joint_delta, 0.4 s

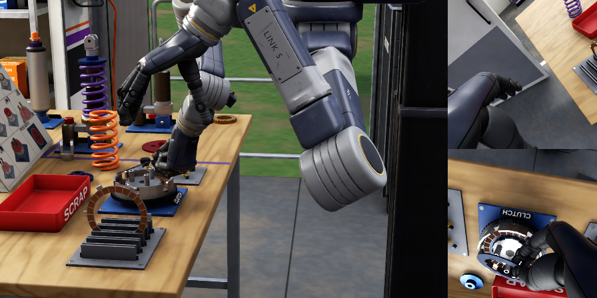R joints 7 86 -117 105 53 -89 -42, 434 -89 113, 82 -47 -32, -27 17 -95, 0, tips 15 42 124, 23 53 125, 7 54 124, -10 43 56, -22 41 51. L joints -84 -66 143 127 86 -111 15, 305 370 328, 0 0 -100, -100 0 0, 96, tips 15 12 123, 21 -106 124, 4 -106 125, -13 -107 122, -28 -104 102. Torso joints 566. Base. Camera 61 1433 603, 14 -95 -29, -99 -15 -1

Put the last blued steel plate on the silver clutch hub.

R485476480478474500523500t502521490i498489495m499490495r500500500l500500500 B500500500
